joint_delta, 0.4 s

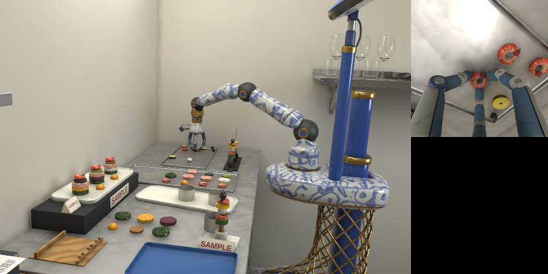R joints 17 56 -14 57 13 68 57, 618 -247 25, 0 0 -100, 5 -100 0, 30, tips 0 -23 147, 20 11 146, -20 11 147. Torso joints 506. Base. Camera 233 1734 498, 16 -97 -20, -98 -17 4

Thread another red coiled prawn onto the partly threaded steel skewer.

R467360488642485499504485t500506498i493496497m507496497 B500500500
